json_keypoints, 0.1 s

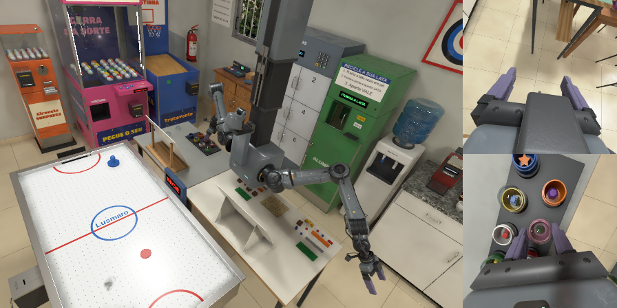R -73 -659 60, 20 -28 -94, -81 -59 0, 48. L -50 892 211, -10 70 -71, 99 14 0, 94. Base. Camera 968 933 1322, -52 -61 -60, -82 56 13
{"right": {"points": [-97.1, -626.0, 172.5, -46.0, -639.2, 59.6, -100.7, -679.0, 59.7]}, "left": {"points": [-38.3, 808.5, 296.6, 6.6, 900.0, 211.4, -106.3, 884.3, 211.3]}, "base": [0.0, 0.0, 0.000]}

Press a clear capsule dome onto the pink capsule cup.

{"right": {"points": [-97.0, -625.8, 172.5, -49.9, -642.0, 59.6, -96.5, -675.9, 59.7]}, "left": {"points": [-38.2, 808.7, 296.6, 6.7, 900.1, 211.3, -106.3, 884.4, 211.2]}}
